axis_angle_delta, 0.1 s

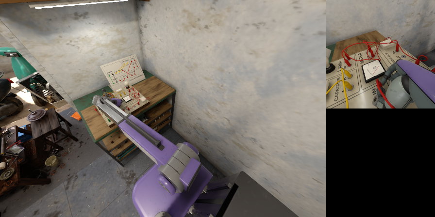R 828 -56 931, 62 -31 -72, -63 -75 -22, 0, tips 18 37 104, 19 57 104, 7 32 70, -8 29 64, -17 31 56. Base. Head -42 50. Camera 14 120 1673, 48 -43 -76, -67 -74 0

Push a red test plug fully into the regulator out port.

position: 0.0 0.0 0.7; rotation: -0.97 -0.05 0.24 0.1; gripper: 0.0; thumb: 0.1 1.3 -0.8; index: 0.3 -1.2 -0.8; middle: 0.0 0.0 0.0; ring: 0.0 0.0 -0.2; little: 0.1 0.0 0.1
base: 0.0 0.0 0.0
